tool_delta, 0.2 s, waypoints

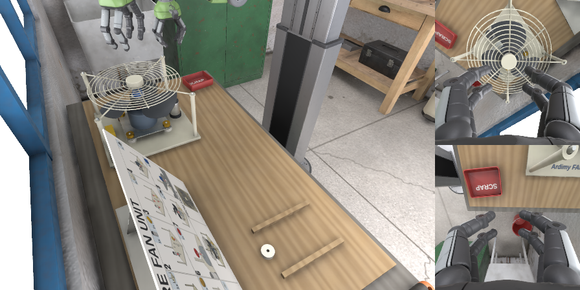R -180 441 1046, 0 100 0, -86 1 -51, 39, tips 18 -28 146, 18 28 146, -18 28 146, -18 -28 146. L -248 309 741, 1 100 0, -31 0 -95, 56, tips 18 36 146, 18 -36 146, -18 -36 146, -18 36 146. Base. Camera 630, 0 69 72, 100 -1 0

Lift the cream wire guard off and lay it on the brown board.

R499501507500500500501t500500499i500500500m500500500r500500500 L499501507500500500501t500500500i500500500m500500500r500500500 B500500500
